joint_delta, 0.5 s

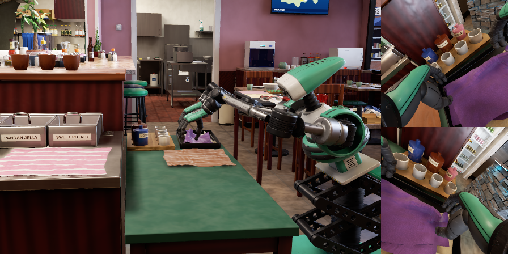R joints 119 51 -71 100 63 -82 56, 691 -198 45, 9 8 -99, 99 -14 8, 51, tips 14 10 124, 21 77 125, 4 73 125, -12 73 121, -28 77 110. L joints 129 22 -84 82 66 -73 57, 712 -13 46, 9 -9 -99, -99 13 -10, 40, tips 15 -20 124, 21 -74 125, 4 -74 125, -13 -74 122, -27 -77 109. Torso joints 29. Base. Camera 963 1824 432, -13 -97 -18, -99 13 2

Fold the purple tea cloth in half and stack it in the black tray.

R500500500500500500500489t501509500i500497501m500500500r500501500l500500500 L500500500500500500500501t500500500i500499501m500500500r500500500l500500500 B500500500
